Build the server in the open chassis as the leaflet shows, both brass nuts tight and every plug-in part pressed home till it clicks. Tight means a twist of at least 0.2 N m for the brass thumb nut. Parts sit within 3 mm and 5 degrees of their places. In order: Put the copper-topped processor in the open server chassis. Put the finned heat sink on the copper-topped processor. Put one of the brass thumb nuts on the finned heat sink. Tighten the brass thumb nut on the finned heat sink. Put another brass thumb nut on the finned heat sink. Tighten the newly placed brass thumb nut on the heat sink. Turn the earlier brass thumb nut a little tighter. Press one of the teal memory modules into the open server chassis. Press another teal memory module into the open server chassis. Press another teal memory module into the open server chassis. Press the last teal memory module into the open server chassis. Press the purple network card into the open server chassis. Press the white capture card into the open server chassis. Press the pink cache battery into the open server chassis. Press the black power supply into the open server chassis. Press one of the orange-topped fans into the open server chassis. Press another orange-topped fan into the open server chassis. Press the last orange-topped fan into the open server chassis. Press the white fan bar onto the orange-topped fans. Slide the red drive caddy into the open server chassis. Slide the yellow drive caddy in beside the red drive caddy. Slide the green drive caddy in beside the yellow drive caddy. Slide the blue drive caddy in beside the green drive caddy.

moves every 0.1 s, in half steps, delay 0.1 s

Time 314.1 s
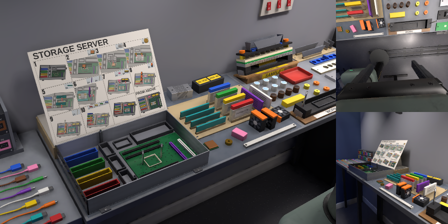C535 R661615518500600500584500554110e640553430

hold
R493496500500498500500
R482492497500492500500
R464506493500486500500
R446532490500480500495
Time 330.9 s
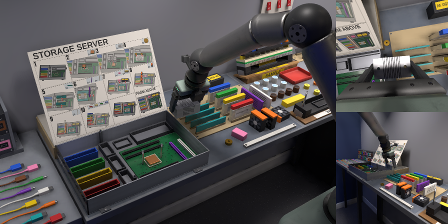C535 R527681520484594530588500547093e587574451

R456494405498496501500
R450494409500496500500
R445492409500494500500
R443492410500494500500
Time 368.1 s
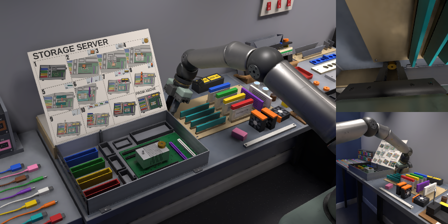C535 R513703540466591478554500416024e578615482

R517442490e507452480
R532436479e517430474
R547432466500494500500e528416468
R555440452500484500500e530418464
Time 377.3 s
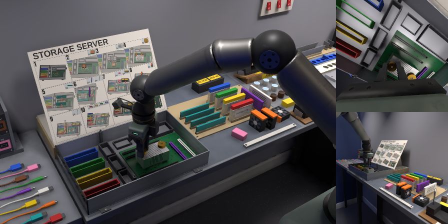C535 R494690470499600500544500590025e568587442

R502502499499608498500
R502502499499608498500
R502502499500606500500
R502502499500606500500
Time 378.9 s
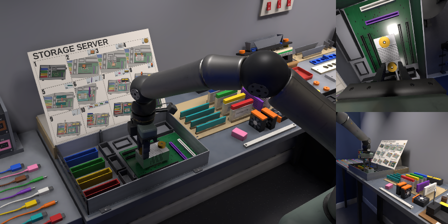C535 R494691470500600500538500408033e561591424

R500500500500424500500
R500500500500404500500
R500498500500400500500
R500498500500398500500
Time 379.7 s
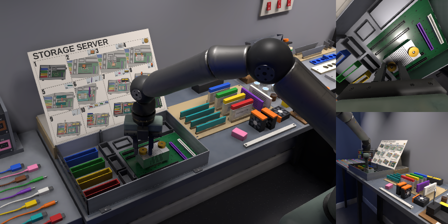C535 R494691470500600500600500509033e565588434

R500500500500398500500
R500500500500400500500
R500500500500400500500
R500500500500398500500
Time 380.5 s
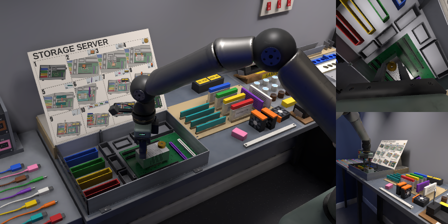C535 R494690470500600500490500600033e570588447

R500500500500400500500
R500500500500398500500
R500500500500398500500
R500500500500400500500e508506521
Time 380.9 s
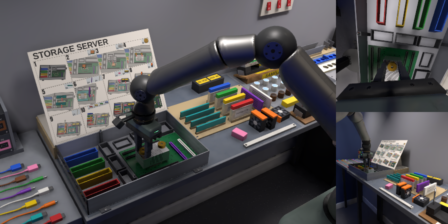C535 R494690470500600500423500564033e573589454

R500500500500400500500
R500500500500398500500
R501500502500402500500
R500500500500434500500
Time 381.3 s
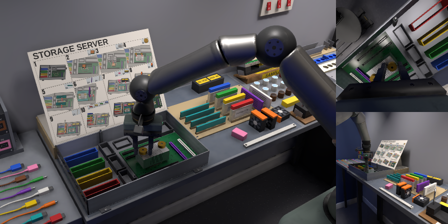C535 R494690470500600500400500490033e574591459

hold
R500500500500496500500
hold
R500500500500502500480
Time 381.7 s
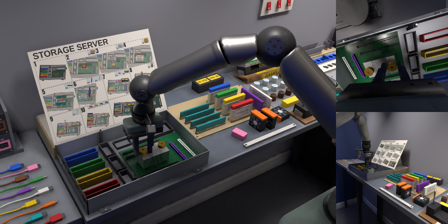C535 R494690470500600500408500461033e575592461

hold
hold
hold
R501500502500502500500
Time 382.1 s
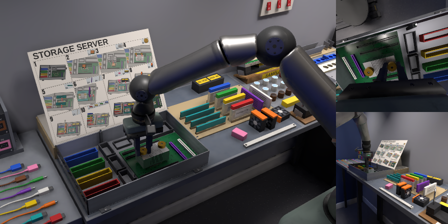C535 R494690470500600500408500462025e575592461

R501500502500534500500
R500500500500576500500
R500500500500598500500
R500500500500602500500
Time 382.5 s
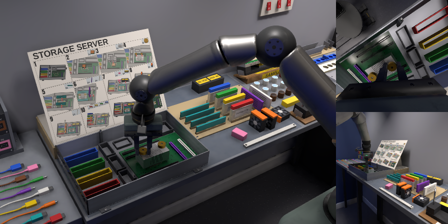C535 R494690470500600500400500499025e574591459

R503500501500602500500
R503500501500602500500
R503500501500602500500
R503500501502600499500
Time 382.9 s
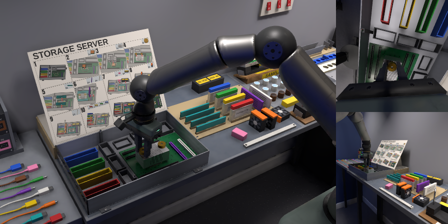C535 R494690470500600499429500571025e572589453

R503500501502600499500
R503500501500602500500
R503500501500602500500
R503500501499600498500
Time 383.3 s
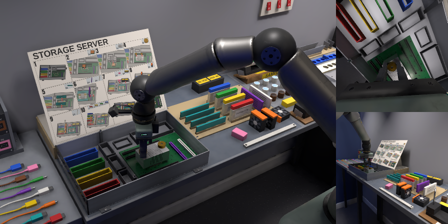C535 R494690470499600500500500600025e570588447

R502500499499602498500
R502500499499602498500
R502500499499600498500
R503500501499600498500
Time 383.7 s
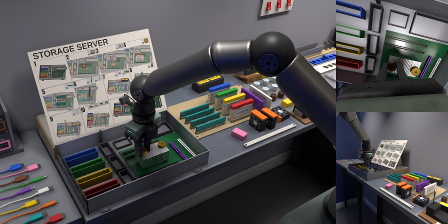C535 R494691470500600500571500571025e568587440

R502500499500602500500
R502500499500602500500
R502498499499600498500
R502498499499600498500
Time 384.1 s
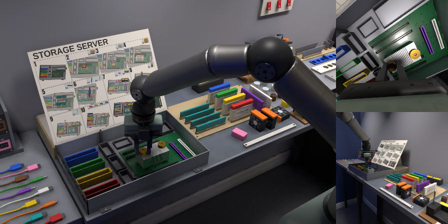C535 R494691470500600500600500500025e565588434

R502498499500602500500
R502498499500602500500
R502498499499600498500
R502498499499598498500
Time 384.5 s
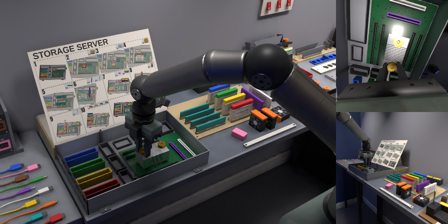C535 R494691470499600500571500429025e563589428

R500498500499566498500
R500498500499526498500
hold
hold
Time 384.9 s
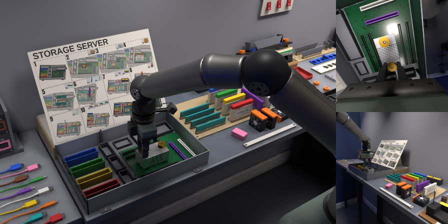C535 R494691470500600500538500407025e561591425

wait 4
R500496500500500500510
R500496500500500500508
hold
hold
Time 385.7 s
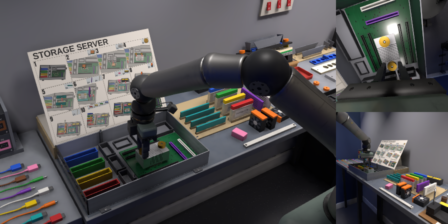C535 R494690470499600500538500407033e561590425

R502502499499482498500e499502498
R502502499500442500500
R500500500500412500500
R501498502500400500500
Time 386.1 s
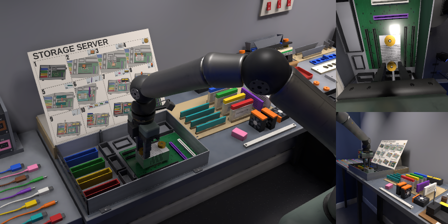C535 R494690470500600500563500423033e561590425

R500500500500398500500
R500500500500400500500
R500500500500400500500
R500500500500398500500
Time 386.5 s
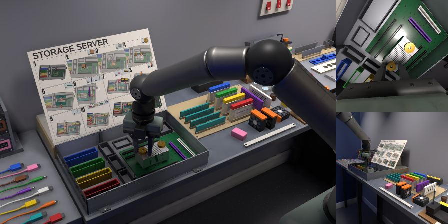C535 R494690470500600500599500490033e564588432

R500500500500398500500
R500500500500400500500
R500500500500400500500
R500500500500398500500
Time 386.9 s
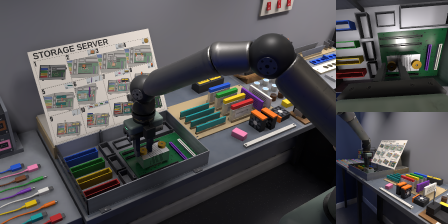C535 R495690470500600500578500563033e567587438

R500500500500398500500
R500500500500400500500
R500500500500400500500
R500500500500398500500
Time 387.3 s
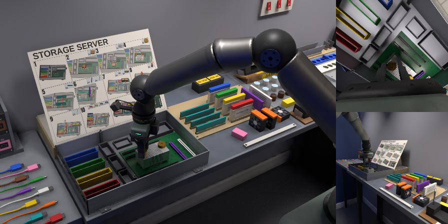C535 R494690470500600500510500599033e569587444

R500500500500398500500
R500500500500400500500
R500500500500400500500
R500500500500400500500
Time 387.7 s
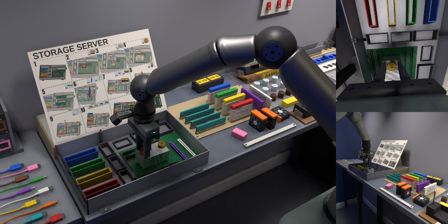C535 R494690470500600500437500577033e572588451

R500500500500398500500
R500500500500398500500
R500500500500400500500
R500500500500400500500
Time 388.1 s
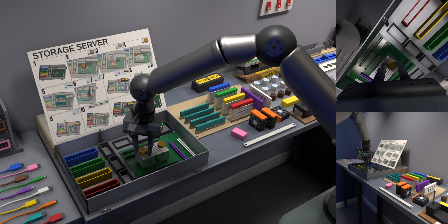C535 R494690470500600500400500510033e574590457

R500500500500416500500
R500502500500456500500
R500500500500488500500
hold
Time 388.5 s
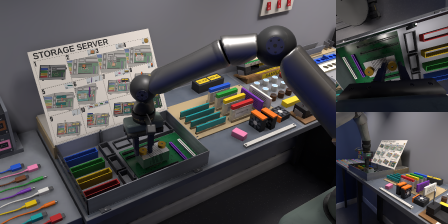C535 R494690470500600500408500462033e575592462

hold
R500500500500500500480
hold
hold
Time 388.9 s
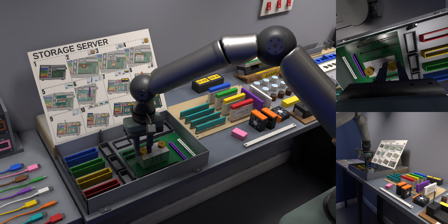C535 R494690470500600500408500462025e576592462

hold
R502500499500516500500
R502500499500556500500
R502500499500590500500
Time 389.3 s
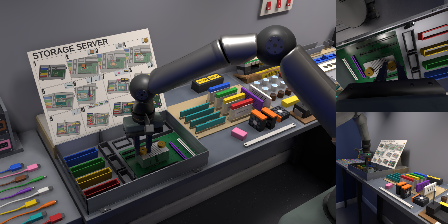C535 R494690470500600500404500472025e575592462

R502500499500602500500
R502500499500602500500
R502500499500602500500
R502500499500604500500
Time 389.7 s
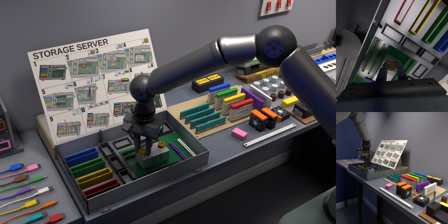C535 R494690470500600500411500546025e573590456

R500500500500604500500
R500500500500602500500e486494464
R500500500500602500500
R502500499500602500500
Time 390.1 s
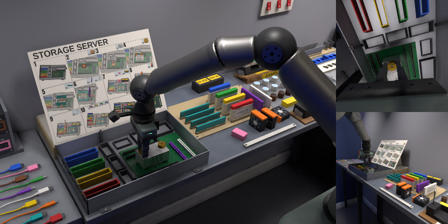C535 R494690470500600500470500596025e571588449

R500500500500602500500
R500500500500602500500
R500500500500600500500
R500500500500600500500
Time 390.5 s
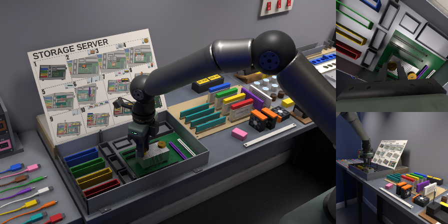C535 R494690470500600500547500588025e568587442

R500500500500602500500
R500500500500602500500
R500500500500600500500
R500500500500600500500
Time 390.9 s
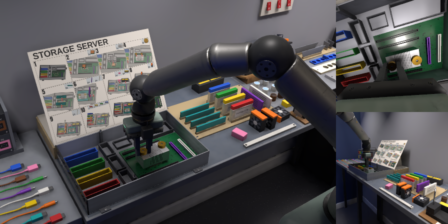C535 R494690470500600500596500529025e566588436

R500500500500602500500
R500500500500602500500
R500500500500602500500
R500500500500600500500
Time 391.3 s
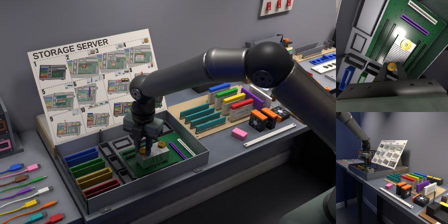C535 R494690470500600500588500453025e563589430

R500500500500600500500
R500500500500586500500
R500500500500546500500
hold
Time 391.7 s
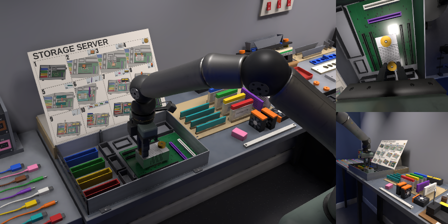C535 R494690470500600500540500408025e561591425

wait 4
R502502499
hold
hold
R502502499500500500510
R502502499500500500508
hold
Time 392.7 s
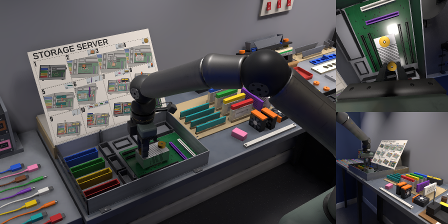C535 R494690470500600500538500408033e561591424

hold
R500500500500484500500
R500500500500444500500
R499500503500412500500
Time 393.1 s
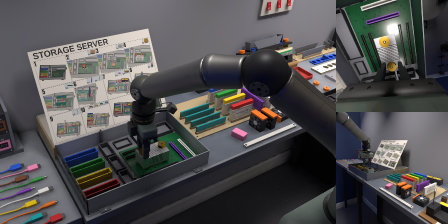C535 R494691470500600500543500410033e561591425

R499498503500400500500
R500498500500398500500
R500500500500398500500
R500500500500400500500
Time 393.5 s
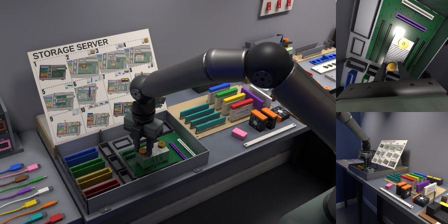C535 R494690470500600500592500462033e564589431

R500500500500400500500e509496523
R500500500500398500500
R500500500500398500500
R501500502500400500500
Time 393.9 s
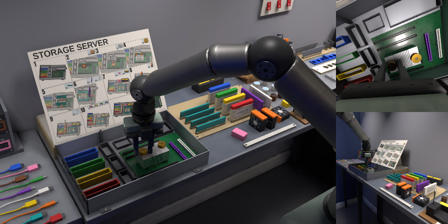C535 R494690470500600500592500538033e566588436

R500500500500398500500
R500500500500398500500
R500500500500400500500
R500500500500400500500
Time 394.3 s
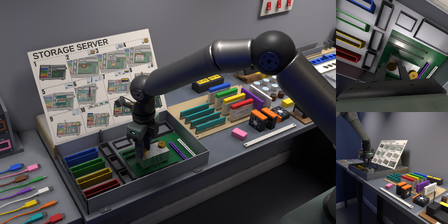C535 R494690470500600500538500592033e569587443

R500500500500400500500
R500500500500398500500
R502500499500398500500
R500500500500400500500
